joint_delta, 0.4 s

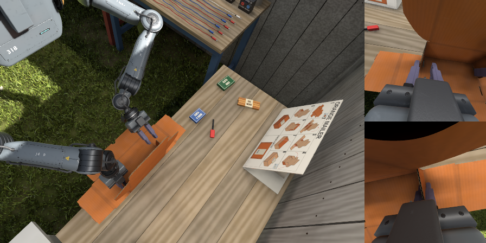R joints 71 18 -79 60 -70 -28 124, 650 -133 22, 30 -1 -95, -2 -100 0, 6. L joints 67 33 -97 101 -14 -64 109, 617 85 73, 84 -3 -54, -3 -100 1, 30. Torso joints 366. Base. Camera 893 -192 1025, -21 41 -89, 77 63 10

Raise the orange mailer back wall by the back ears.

R468551486605574437516494 L309504715627278408572479 T499 B500500500
